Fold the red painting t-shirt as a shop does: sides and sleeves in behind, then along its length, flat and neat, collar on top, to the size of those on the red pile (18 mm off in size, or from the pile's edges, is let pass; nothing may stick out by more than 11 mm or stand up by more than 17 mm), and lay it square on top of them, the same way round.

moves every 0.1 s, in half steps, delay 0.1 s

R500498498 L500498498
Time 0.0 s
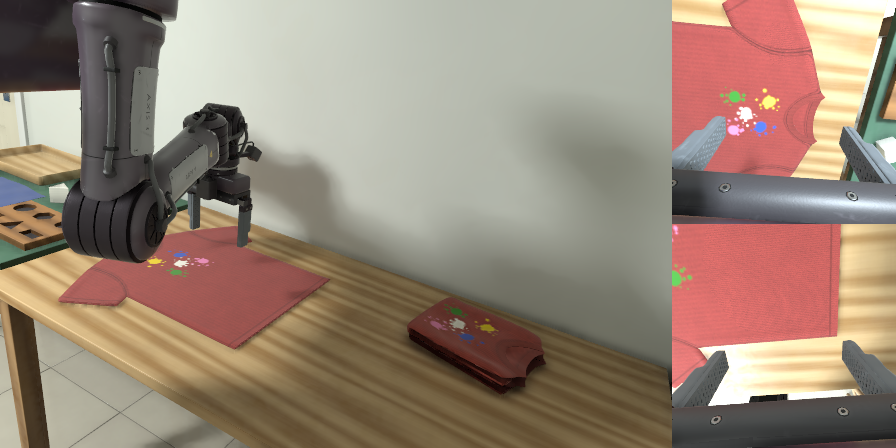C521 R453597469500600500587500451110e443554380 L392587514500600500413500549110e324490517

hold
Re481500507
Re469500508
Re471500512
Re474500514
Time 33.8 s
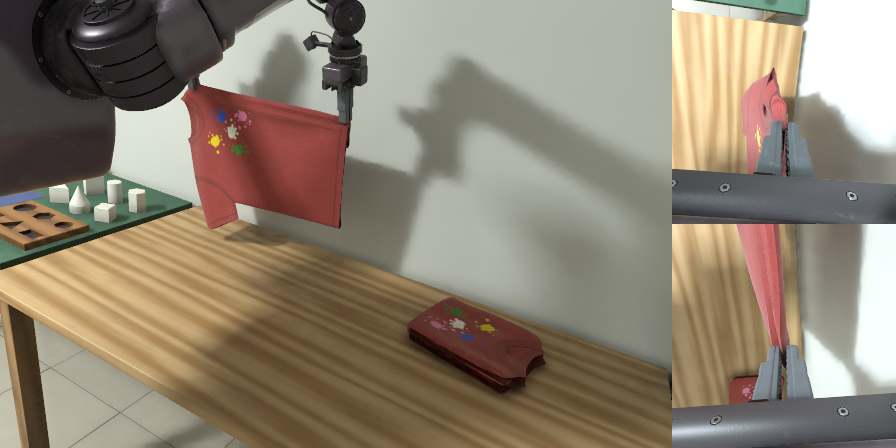C521 R510544521513596524548473584005e496471429 L413544576514596524547472584004e344473512

R492510483 L490510485502500500500
R489514479502500498500 L489514479
R488518475502500498500 L486518476502500498500
R484522472 L484522472
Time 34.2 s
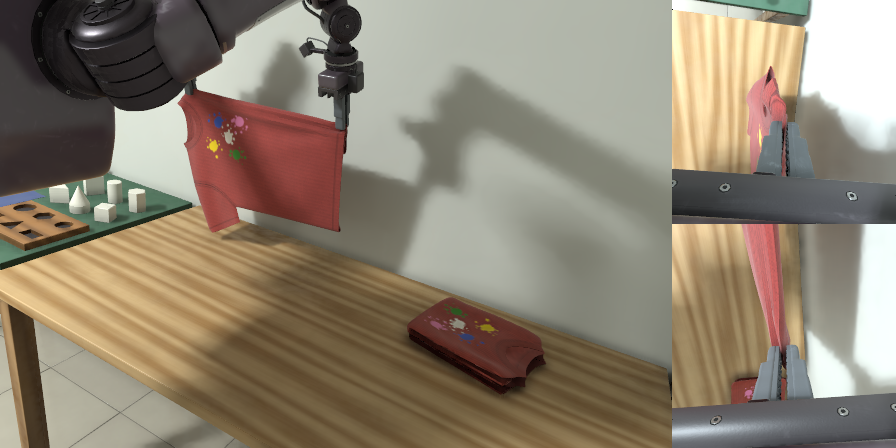C521 R508547518514596525547471583005e499472426 L411547573514596525547471583004e340474512

R481526468502500500500 L481526468502500500500
R481528464504500497500 L481528464504500499500
R480532458504500497500 L480532460504500497500
R478536457504500499500e516510473 L478534457504500497500e467512497
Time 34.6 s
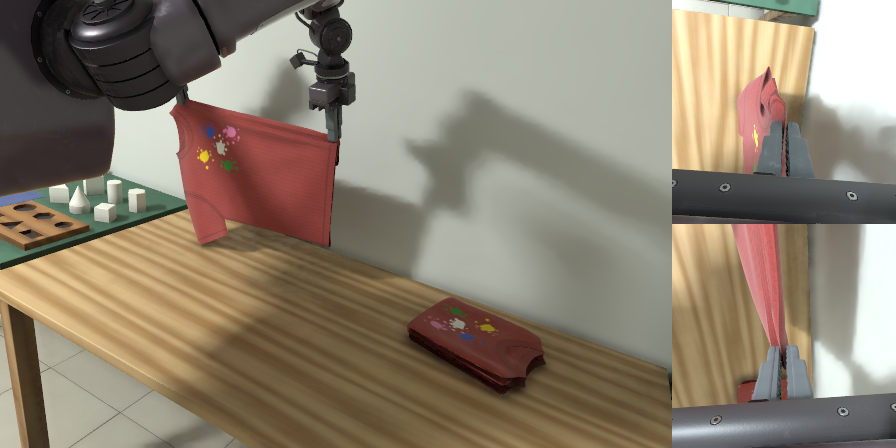C521 R504553512515595527547469583005e504474420 L407553566515595527547469583004e332477512

R478536457504500499500 L476536457
R478536457504500497500 L476536457504500497500
R476536459 L476538459
R476538459502500498500 L476538459504500499500
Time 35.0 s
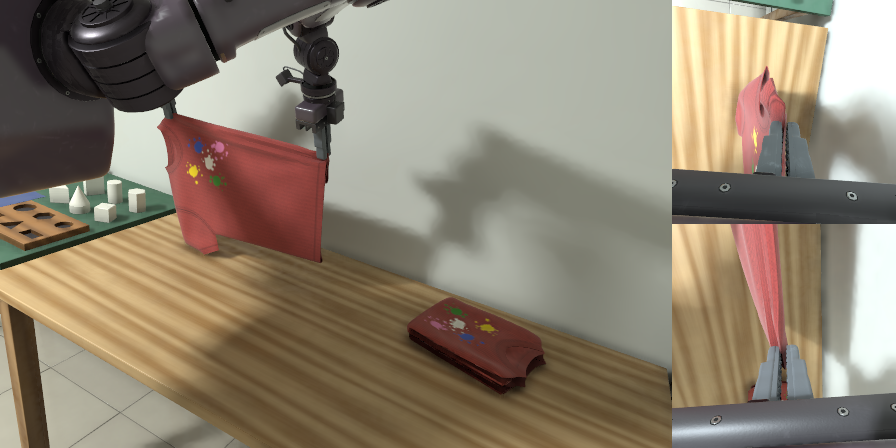C521 R499561503516594530547466582005e508477413 L402561557517594529546466582004e323480511

R478538459504500497500 L478536459504500499500e472530502
R478536457e520532481 L478536459504500497500e470536500
R478534459502500498500e520534483 L476536459
R478536459504500497500e512526488 L476536459504500497500
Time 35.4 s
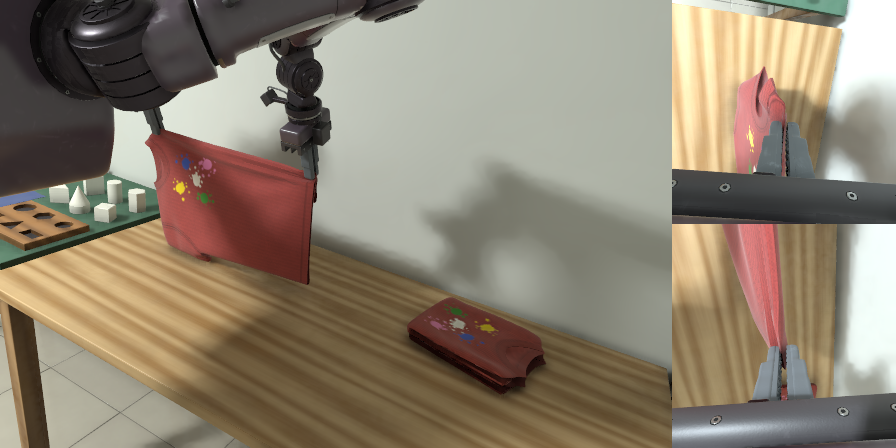C521 R494570494518593532546464581005e512482408 L398570549518593532546463581004e315486510

R478536461e510518488 L478536461e475534497
R480538460504500497500e509516491 L478538461504500499500e478538499
R479538463 L479536463504500499500
R478536461502500500500e511530490 L479536463504500497500
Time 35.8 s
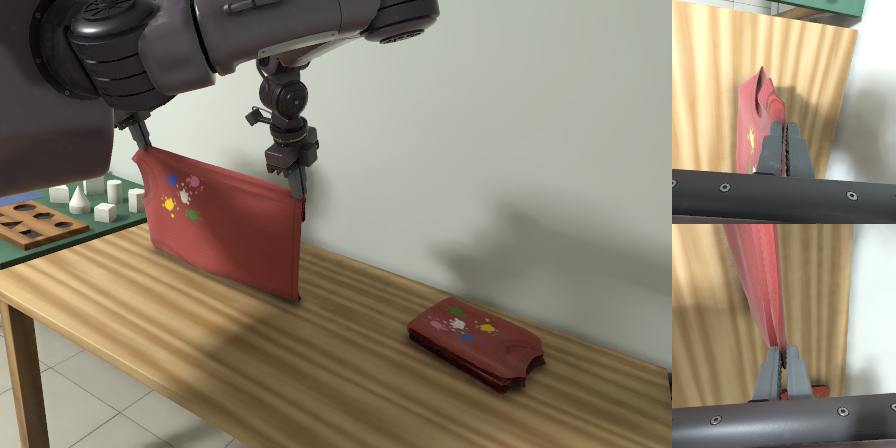C521 R490578486519592534545461580005e514486405 L393578540519592534545461580004e309493509

R480536460504500499500e511540490 L479536463
R480536460504500497500e511532490 L480536460504500497500e479534491
R479536463504500497500e507530495 L481536462e479536493
R479536465504500497500e509540493 L479538465504500497500
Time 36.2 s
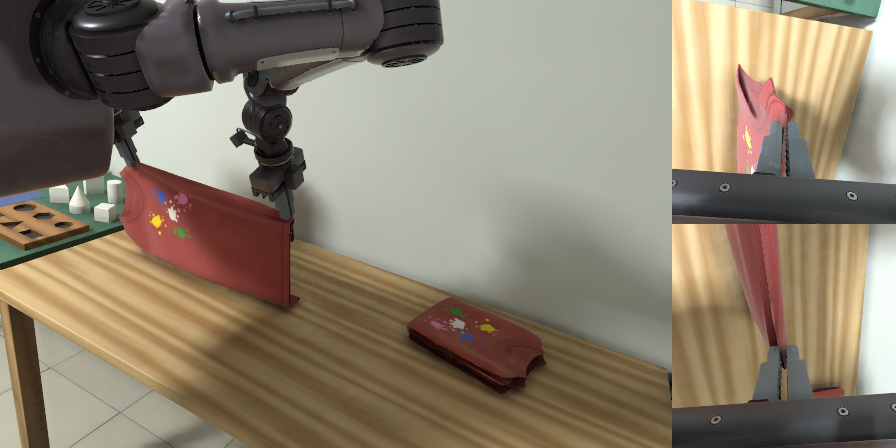C521 R485587477520591536545459579005e517493402 L388587532521591536545458579004e303499507

R481536464 L479536465504500497500
R481536464504500497500 L481536464504500499500e482532486
R481536464e505534491 L481536464504500499500e484530486
R481538464504500497500e506544483 L481538466504500497500e482526484
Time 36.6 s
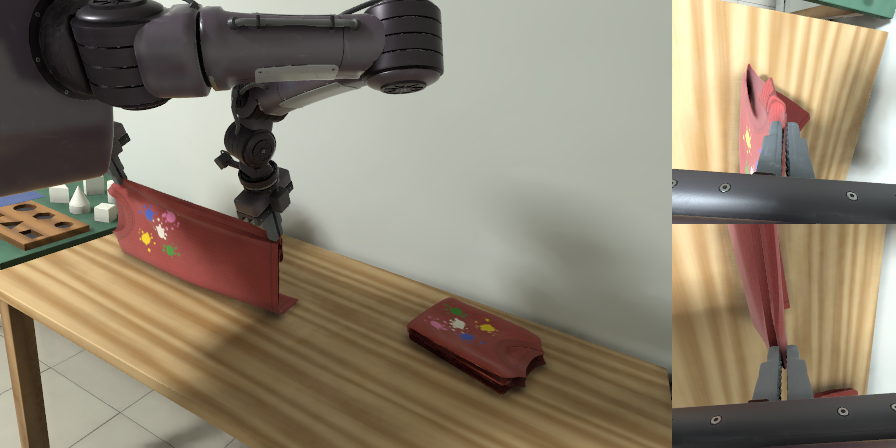C521 R480596469522589539544455578005e519503400 L383596523522590539544455578004e297508503

R481538466e504540487 L483536466504500497500e475530481
R481536466504500499500e502536484 L481536466504500497500e476522475
R481536468504500499500e502540473 L481536466504500497500e477520477
R483536466504500497500e500542470 L483534466504500497500e476520475
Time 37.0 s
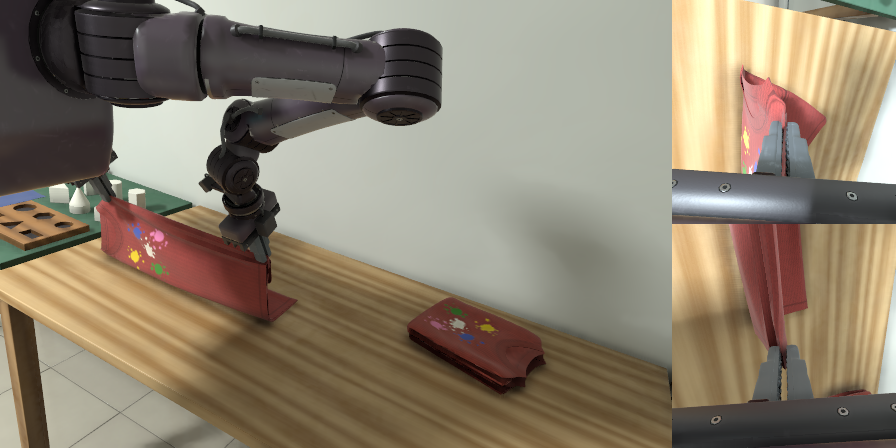C521 R476604463523588541544453577005e519509397 L380604517523588541543453577004e293512499

R483536468504500497500e501538465 L483536468504500497500e478518475
R481538468504500499500e498532460 L483538468504500497500e481516476
R481538468504500499500e496526458 L482536470504500497500e485514478
R482536470504500497500e496522470 L482536470504500497500
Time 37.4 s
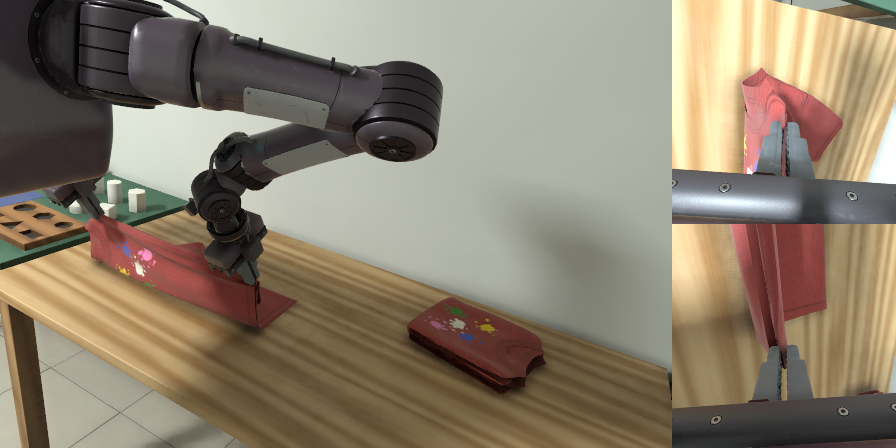C521 R472612456524587543543451576005e519518389 L376612510524587543542451576004e288516494

R484536470504498497500e495516491 L484536470506500497500
R484536472504498499500e498516512 L486536472e504526499
R484536474506500499500e498524529 L484536472504500497500
R486536472506500497500e492546529 L482536472504500497500
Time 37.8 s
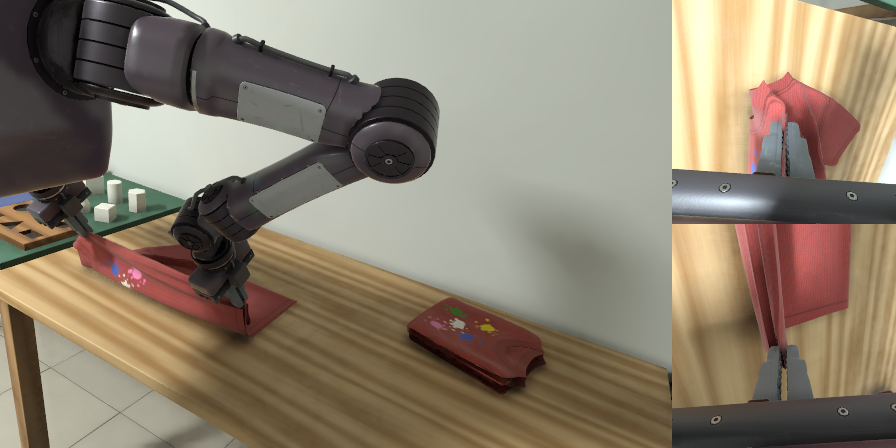C521 R468621449525586545542449575005e518522387 L372621503525586545542448575004e288520492

R486536472e487560520 L484534472506500497500e515536504
R486534472504500497500e482560519 L486534472506500497500e512542500
R486532474506500497500e480556519 L484534474506500497500e512542500
R488530475e479552511 L487530478e512532496
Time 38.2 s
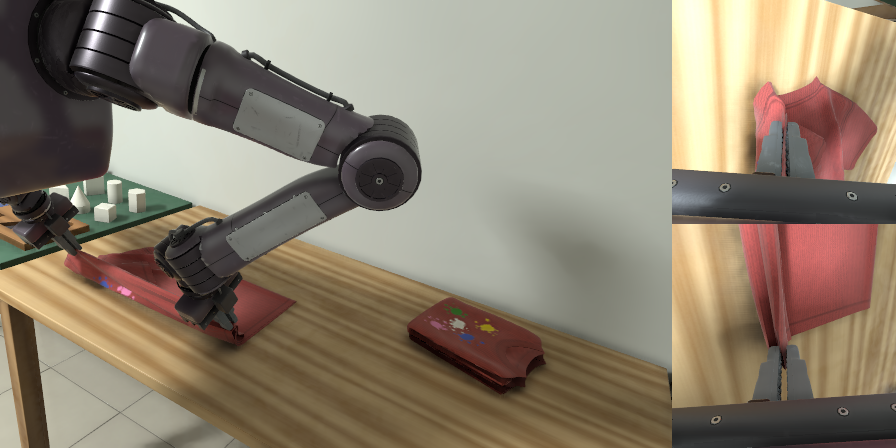C521 R465629443526584547541446574005e516534392 L369629497527584547541446573004e290528493

R489526479504500497500e482544499 L489526479504500497500e510530497
R489522481e483538492 L491522481e507528495
R492518485504500499500e485530492 L492520483e505522493
R494516487e487524492 L492516485502500500500e503518492
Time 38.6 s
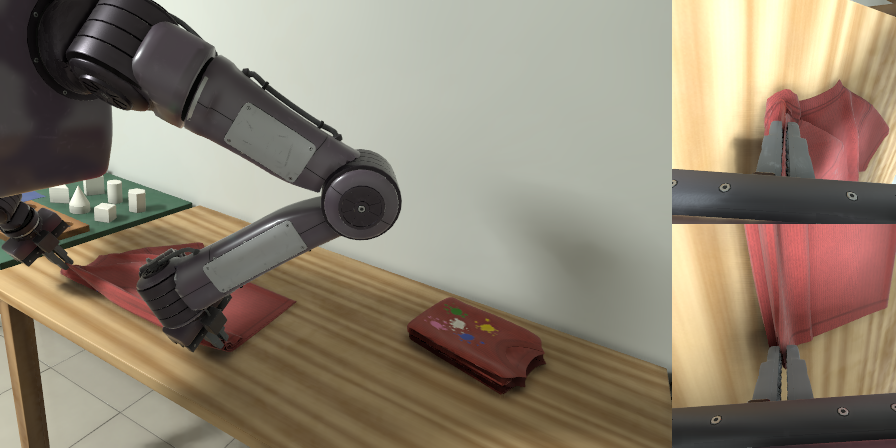C521 R462636438527583549540444572005e511545392 L366636492528582549540443572004e292536492

R494512489e489516491 L494512489
R495510493e491512491 L497508492
Re495508493 L497504496
R500500498
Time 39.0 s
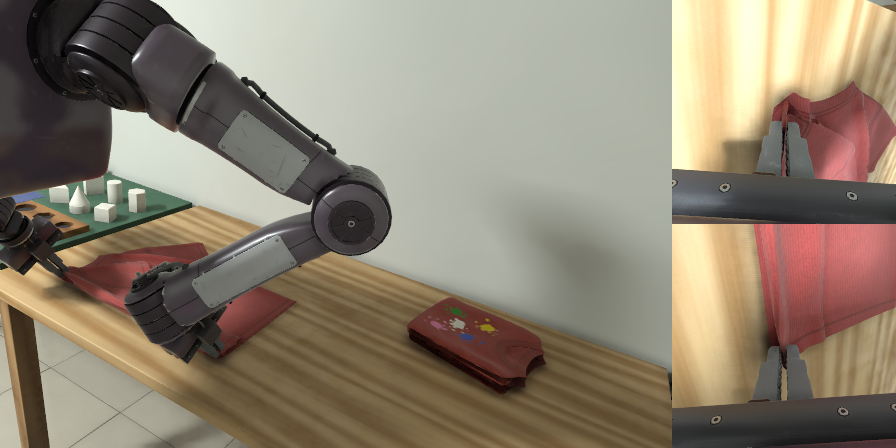C521 R461639436528582550540443572005e509548390 L365639490528582550540443571004e293538491

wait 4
R500500498
hold
hold
R497500496e495504495 L497500496
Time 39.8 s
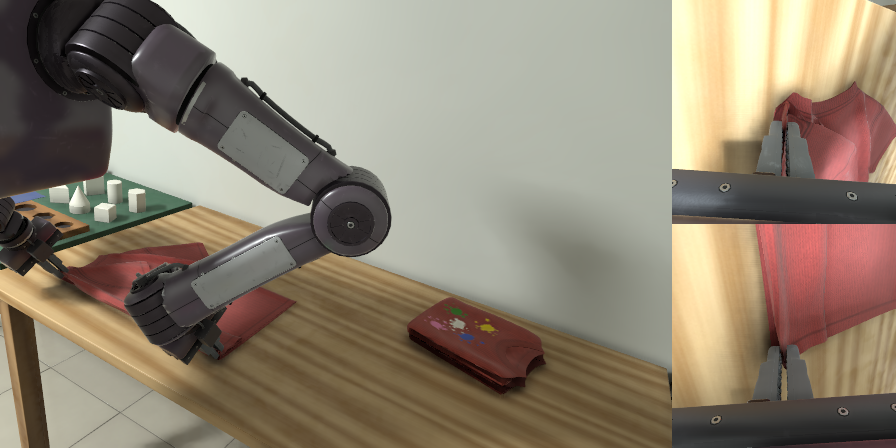C521 R461639436527582550540443572005e510547390 L365639490528582550540443571004e293538491

R497500494e492508489 L497500492
R497500490e492508485 L494498489
R494498489502502498500e494512485 L492498487
R494498485e492514487 L492500487
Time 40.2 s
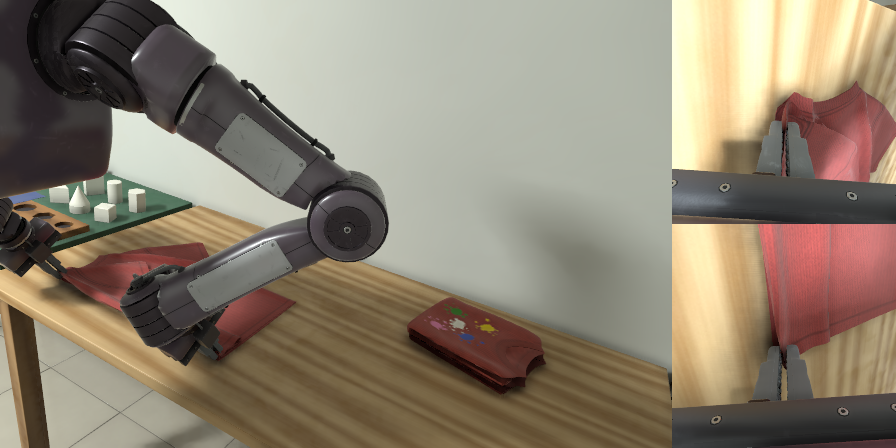C521 R461639435528582550540443572005e509549388 L364639489528582550540443571004e293539491

R494500487e494510487 L492500487
R494500487e496508484 L492498487502498500500
R494498487e496506484 L492498485
R494498487e494506487 L492500485
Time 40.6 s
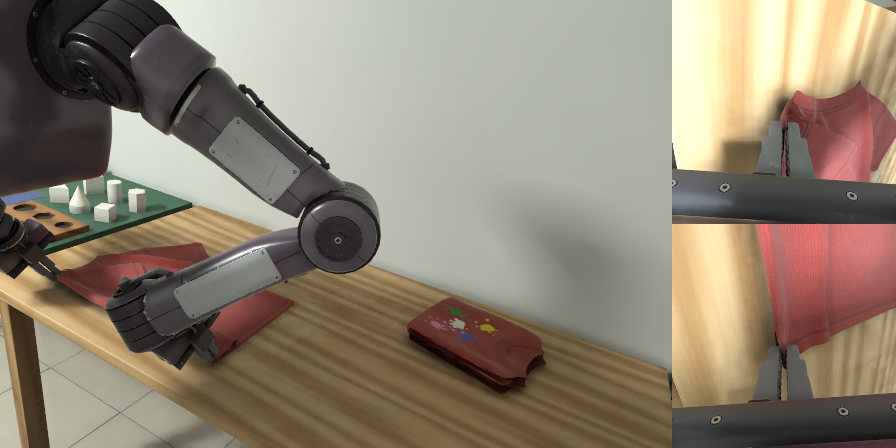C521 R459639432529582550540442571005e507551384 L362639487528582550540442571004e293540490

R494500487e494506487 L492500487
R494500487e494506485 L492498487
R494500487e494506485 L492498487e491502491
R495500491e496506484 L494500489e490500487
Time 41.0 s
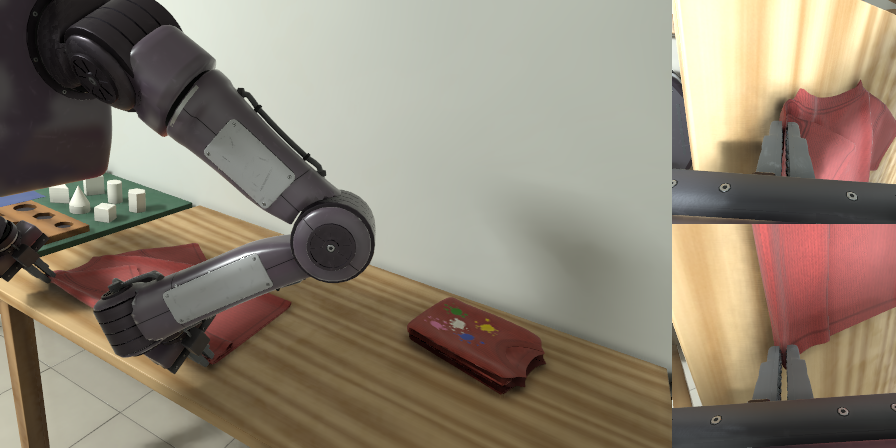C521 R458639429529582550540442571005e505553380 L361639483528582550540442571004e292541488

R497498492e496502486 L495500493e493500491
Re499502492
hold
L500498498
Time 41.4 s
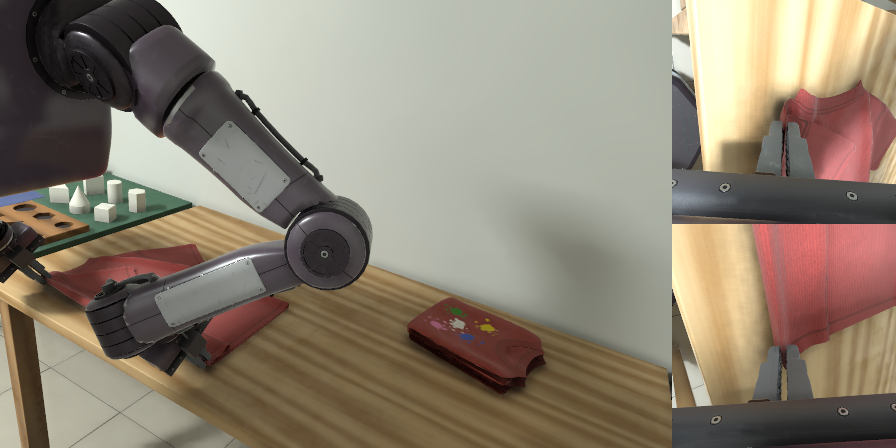C521 R457639428529582550540442571005e504553378 L360639482528582551540442571004e292541487

R500500498
R500500498500500500507 L497500496500500500510
L498500498500500500508
hold
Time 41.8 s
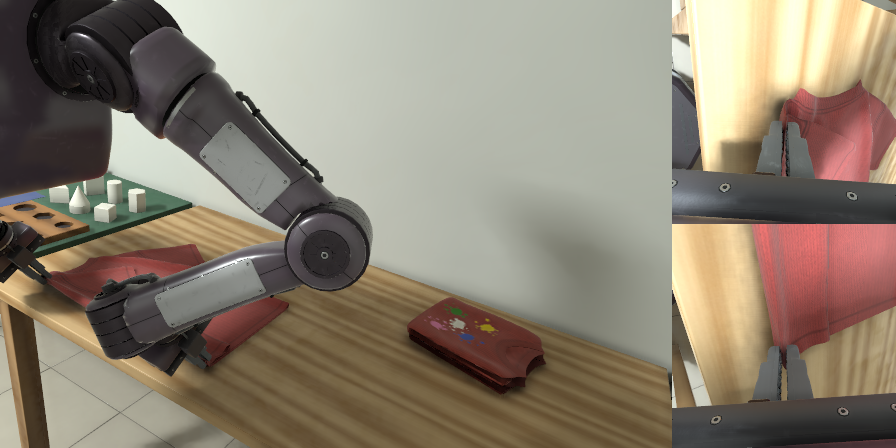C521 R457639428529582550540442571005e504554378 L360639482528582550540442571004e291542487

hold
hold
hold
R500500498500500500508 L500498498500500498508
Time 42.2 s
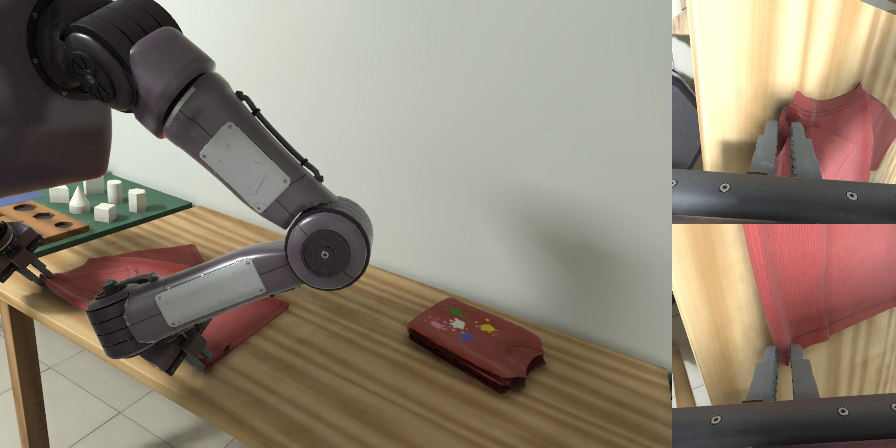C521 R458639428529582550540442571012e504553378 L360639482528582550540442571012e291541487

hold
hold
hold
hold
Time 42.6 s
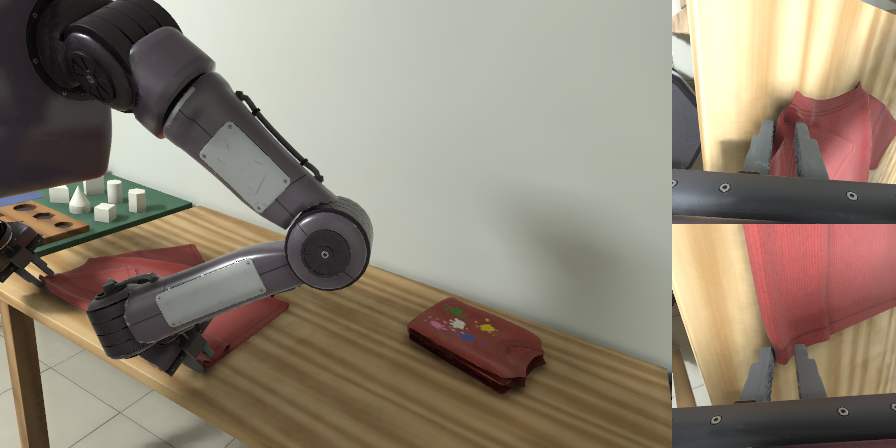C521 R458639428529582550540443571020e505553378 L360639482529582550539442572020e291541487

hold
R498498498
R497494496 L499496496
R495490493500500500503e496500486 L497490492500500500503
R494482489e492500473 L494482489
R494476485502500500504e494498469 L492476485500500502505
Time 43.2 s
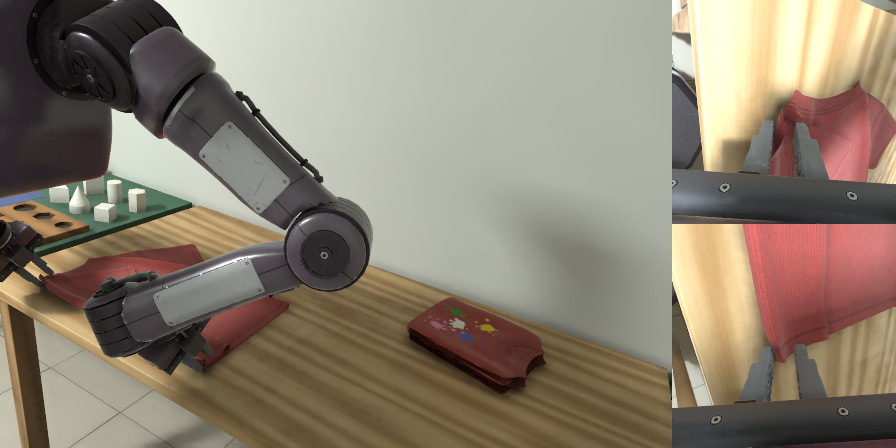C521 R457638428528582550540443571020e504553377 L360638482529582550539442572020e291541487

R494474487e494496469 L492472485
R494472489500500500506e492496469 L494472489
R494472489e492496471 L495474491
R495472491e492496471 L495472491500500498503e486486488
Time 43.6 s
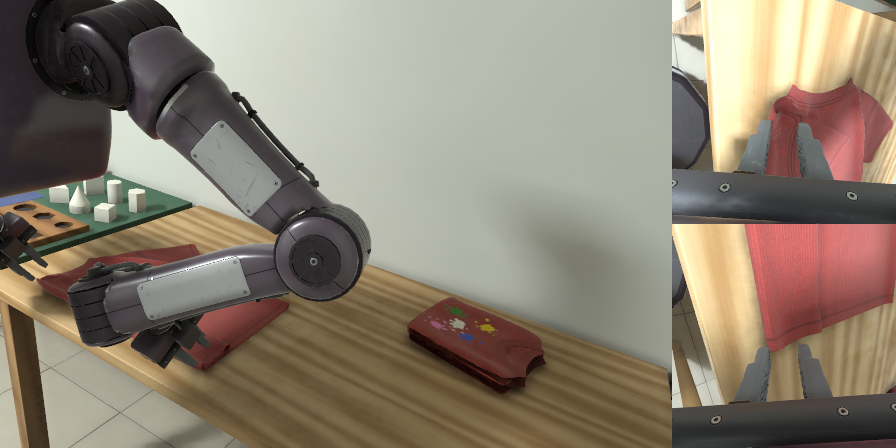C521 R456632425528582550540443571026e503553370 L358632479528582550540443572025e289539486

R495472493e490494471 L497470492e484484486
R497472494502500498503e489494465 L497470494502500500500
R497470494e491492465 L497470494
R499472496500500500500e489490467 L497472496e488484490
